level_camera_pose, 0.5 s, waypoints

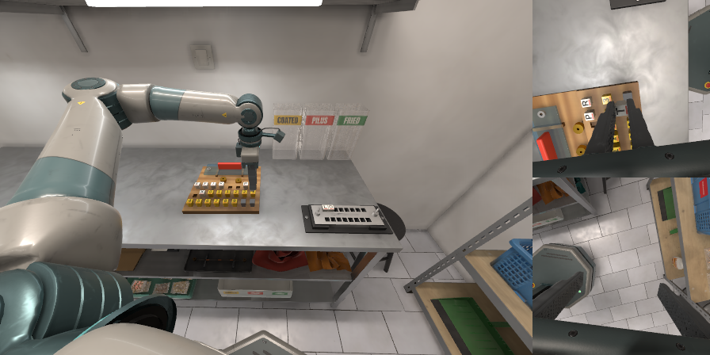R 571 312 -27, 0 100 0, 91 0 -41, 128. L -47 431 463, -1 100 0, -1 0 -100, 20. Base. Head 24 41. Camera 550, 0 66 75, 100 0 0
R643578243500600500591500459128 L488608366499600500499500400020 B500500500 E500500

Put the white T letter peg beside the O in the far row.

L543608358500600500499500400000 E499500
